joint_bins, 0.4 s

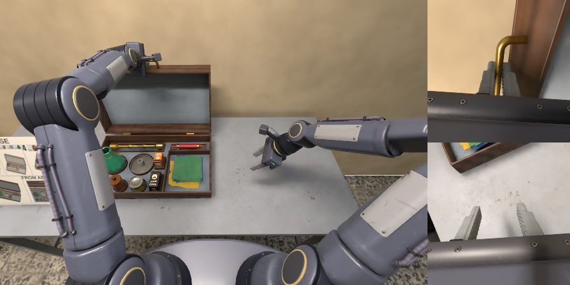R joints 29 30 27 114 -7 30 -74, 446 -156 184, 16 47 -87, 95 -31 0, 53. L joints -6 45 -16 59 2 17 -102, 795 275 390, 86 0 -50, -50 1 -86, 10. Torso joints 592. Base. Head 0 52. Camera 49 0 799, 62 0 -79, 0 -100 0

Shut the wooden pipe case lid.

128 128 128 128 128 128 128 124 125 122 125 136 127 129 131 14 128 128 128 128 128 128
